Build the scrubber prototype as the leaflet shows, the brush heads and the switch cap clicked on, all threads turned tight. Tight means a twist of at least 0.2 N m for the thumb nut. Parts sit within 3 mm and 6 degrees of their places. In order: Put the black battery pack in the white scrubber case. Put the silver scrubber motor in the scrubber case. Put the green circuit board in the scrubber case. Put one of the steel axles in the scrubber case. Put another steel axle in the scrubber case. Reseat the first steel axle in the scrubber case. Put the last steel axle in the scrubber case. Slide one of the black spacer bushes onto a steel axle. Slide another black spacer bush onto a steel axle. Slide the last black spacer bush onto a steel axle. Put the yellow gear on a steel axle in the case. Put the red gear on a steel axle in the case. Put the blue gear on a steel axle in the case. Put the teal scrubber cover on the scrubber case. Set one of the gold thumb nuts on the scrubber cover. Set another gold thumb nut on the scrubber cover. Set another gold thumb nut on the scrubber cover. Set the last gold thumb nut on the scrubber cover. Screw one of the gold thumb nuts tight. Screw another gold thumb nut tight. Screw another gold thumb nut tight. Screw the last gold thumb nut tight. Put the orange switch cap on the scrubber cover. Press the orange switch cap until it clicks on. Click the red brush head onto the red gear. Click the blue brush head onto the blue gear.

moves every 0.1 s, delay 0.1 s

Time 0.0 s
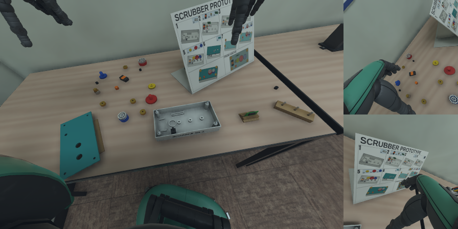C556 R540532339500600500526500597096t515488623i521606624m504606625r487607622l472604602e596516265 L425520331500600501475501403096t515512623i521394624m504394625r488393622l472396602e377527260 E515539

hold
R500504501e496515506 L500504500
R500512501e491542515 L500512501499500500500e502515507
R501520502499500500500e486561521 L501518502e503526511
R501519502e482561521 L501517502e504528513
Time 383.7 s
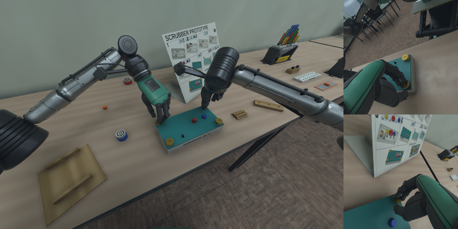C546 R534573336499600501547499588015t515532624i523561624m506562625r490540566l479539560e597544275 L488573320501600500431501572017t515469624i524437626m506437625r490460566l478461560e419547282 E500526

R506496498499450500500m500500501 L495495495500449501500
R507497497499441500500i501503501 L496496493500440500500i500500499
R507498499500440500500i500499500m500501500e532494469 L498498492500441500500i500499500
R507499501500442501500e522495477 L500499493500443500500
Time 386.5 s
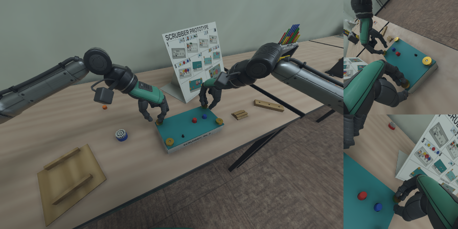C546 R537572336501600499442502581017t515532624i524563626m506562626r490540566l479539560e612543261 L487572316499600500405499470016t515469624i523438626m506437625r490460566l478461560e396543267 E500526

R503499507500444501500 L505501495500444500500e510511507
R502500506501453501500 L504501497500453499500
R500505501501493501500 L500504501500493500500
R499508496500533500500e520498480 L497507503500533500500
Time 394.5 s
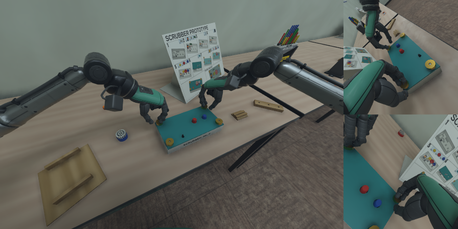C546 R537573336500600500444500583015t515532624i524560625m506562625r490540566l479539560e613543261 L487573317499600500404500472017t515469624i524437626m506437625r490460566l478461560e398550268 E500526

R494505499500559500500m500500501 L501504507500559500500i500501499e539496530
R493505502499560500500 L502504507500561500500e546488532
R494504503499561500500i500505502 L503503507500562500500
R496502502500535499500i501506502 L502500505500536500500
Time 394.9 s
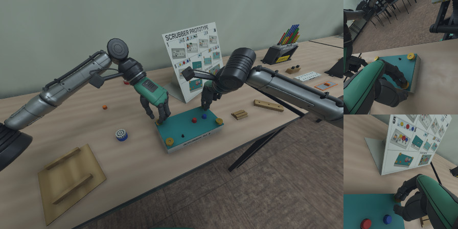C546 R534573336499600500523500597014t515532624i523560625m506562625r490540566l479539560e603544270 L488573319500600501415500552017t515469624i524437625m506438625r490460566l478461560e413548279 E500526

R501498499500489499500m501501501 L499496500500489501500
R505496498500454500500i501507502 L496494496500454501500i500502500
R507497498500441500500i501506501 L496495493500442500500
R507498499500440500500i500501500 L498498492500441499500i500500501
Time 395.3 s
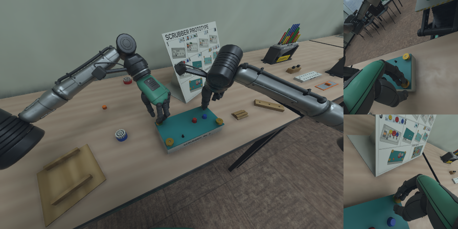C546 R535572335500600499523501597017t515532624i524564626m507562626r490540566l479539560e602544270 L488572319499600500415499552016t515469624i524438625m506437625r490460566l478461560e413548279 E500526

R506499501500442501500i500497499m499500500 L500499493500443499500
R506499503501444502500i500496499 L501500493499444499500
R506499504501445502500 L503501493499445500500
R505499505501445501500 L504501494500445500500e497506495
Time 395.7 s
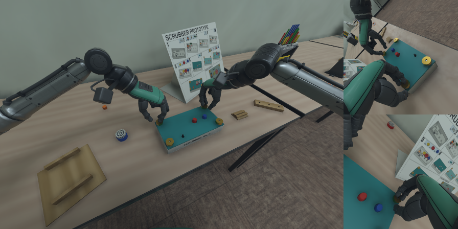C546 R537572336501600499444502583017t515532624i524564626m506562626r490540566l479539560e612544261 L487572316499600500404499472016t515469624i524438626m506437625r490460566l478461560e397549267 E500526

R503500506500443501500 L505500496500443500500e510509506
R502500507500446502500 L505500497500446500500
R500499504501466502500 L503498499501466500500
R500499501501487501500 L501499499
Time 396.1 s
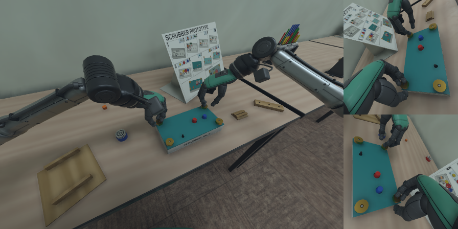C546 R539572338500600499402500518016t515532624i524563626m506563626r490540566l479539560e605545268 L489572314500600500453500412016t515469624i524438626m506437625r490460566l478461560e399551268 E500526

L500500499500498501500
hold
L500500500
R500502499500506499500 L499501500499506500500
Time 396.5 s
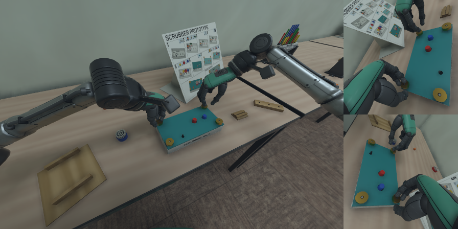C546 R539572338499600500400499506016t515532624i524563626m506563626r490540566l479539560e603545270 L489572314500600500463500407016t515469624i524438626m506437625r490460566l478461560e401551270 E500526

R499505497500527499500 L497505501499527500500
R499508495500547499500e528498473 L495508503500547500500
R498505493500555500500e526494474 L495505505500554499500
R497505494500554500500e516497483 L495504505500554499500
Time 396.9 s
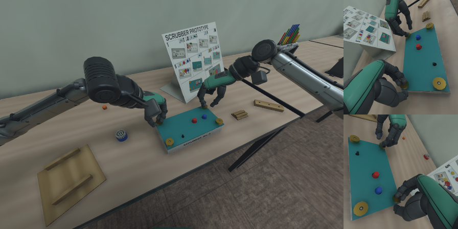C546 R538573338500600500408500540016t515532624i524562625m506563626r490540566l479539560e609545264 L488573315499600500433500426016t515469624i524438626m506437625r490460566l478461560e397551266 E500526

R495506496500553500500e504502495 L497504506499554499500i500501499
R495505496499554500500m501499500 L498504507499554500500
R494505497499557500500 L499504507500556500500
R493505499499559499500i500502501 L500503507500559500500
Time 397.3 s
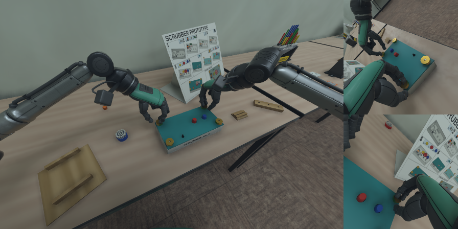C546 R537573336499600501463499593016t515532624i524561625m506563625r490540566l479539560e612545261 L487573317500600500400500493017t515469624i524436625m506438625r490460566l478461560e401551270 E500526

R493505501499560499500m500499500 L502503507500561500500
R493505502499560500500e454499537 L504503506500561501500i500503500e551482531
R496502501499531499500i500504501e479484520 L502500504500531501500e523481516
R501498499499484499500e516482493 L498496500500484501500e482492494
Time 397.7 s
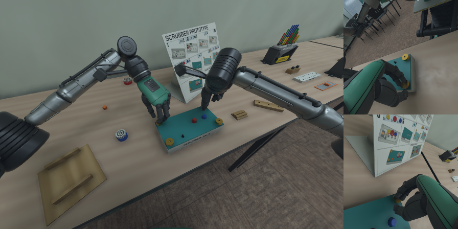C546 R534573336499600501546500589015t515532624i523560625m507562625r490540566l479539560e597546274 L488573320501600500430500571017t515469624i524437625m506438625r490460566l478461560e420548282 E500526

R505496498498451499500i500505501 L495495496500451501500e457507477
R507496497499440500500e540500465 L496496492500441501500
R507497499500440501500i501500500m500501500e532502468 L498498492500441500500i500499500
R507500501500442501500i500498499e522500476 L500500493500443500500
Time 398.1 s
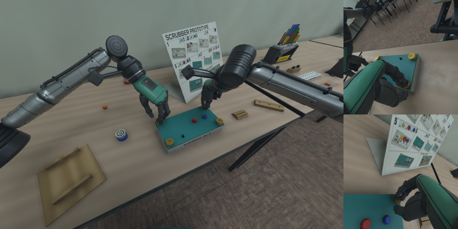C546 R535572335500600499500501600017t515532624i523564626m507562625r490540566l479539560e607542267 L487572318499600500405499531016t515469624i524439625m506437625r490460566l478461560e407548275 E500526

R507499504501444501500 L501500493500444499500
R506499505501445501500i500499500 L502500493500445500500e484499484
R505499505500445501500 L503500493500445500500e497503495
R503499506500443501500 L505500495500444500500
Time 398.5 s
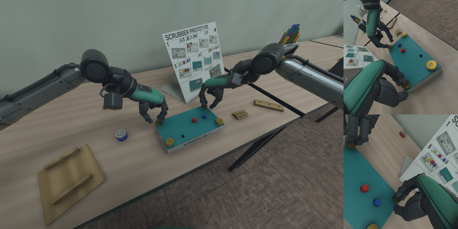C546 R538572336501600499427501569016t515532624i523563625m507563625r490540566l479539560e612542261 L487572316499600500412499452016t515469624i524438625m506437625r490460566l478461560e395547266 E500526

R501501506500453502500 L505502497500454500500
R500504502500493501500 L501504501500493500500
R499507496500533500500 L497507502500533500500
R498505492501552499500 L495505503500551499500
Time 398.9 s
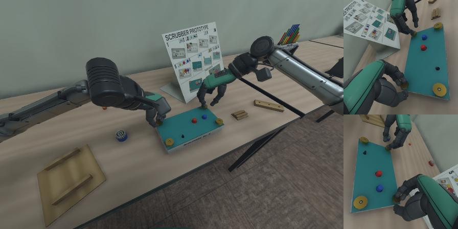C546 R538573338500600499403500523016t515532624i524563626m507563625r490540566l479539560e606544267 L489573314500600500448500415016t515469624i524438625m506437625r490460566l478461560e398548267 E500526

R497505493500554499500 L496504505499554499500
R495505496500552500500e508491493 L497504507499553500500
R495505498500551500500e499493504 L498504507499552500500
R495505498500553499500e488498515 L499503507500553500500
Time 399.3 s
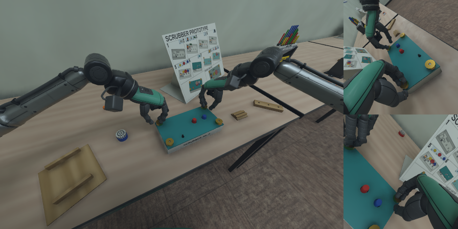C546 R537574336500600500443500582015t515532624i523560625m507563625r490540566l479539560e613542260 L487573317500600500404500472016t515469624i524437625m506438625r490460566l478461560e397549268 E500526

R494505499500557499500i500504501m499499501e476503526 L500503507500556500500
R493505501500560500500e464504534 L501503508500559500500i500502500
R494504502499561500500i501505501e455505537 L503503507499561500500e552488531
R496503502499543499500m500500501e463508526 L503502505499544500500e536481521
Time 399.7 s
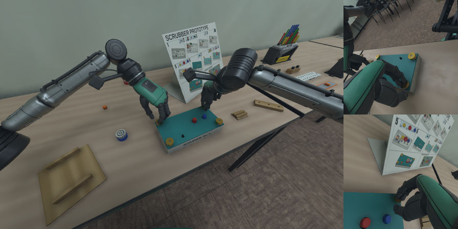C546 R535573336499600501519500598015t515532624i523560625m506562625r490540566l479539560e605541270 L488573319500600501412500548017t515469624i524436626m506437625r490460566l478461560e412549278 E500526

R500499500500498499500i501505502 L499498501500499500500i499503499e495488500
R504496498500459500500i501505502 L496495497500459501500i499504499e462503481
R507496497500443500500 L496495493500442501500i500501500
R507498498500440501500i500501500 L498497492500441500500i500499500
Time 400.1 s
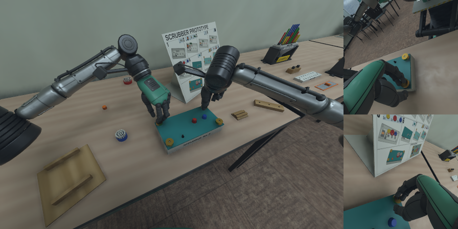C546 R534573335500600499527501596017t515532624i524564626m506562626r490540566l479539560e602542271 L487573319499600500417499556016t515469624i523439625m506437625r490460566l478461560e413545279 E500526

R507499501500442501500i499498499 L499499493500443499500
R506499503501444501500i499497499 L500500493500445499500i500499500
R505499504501446502500 L502500493500446500500
R505499505501446502500 L504500494500447500500e493501492
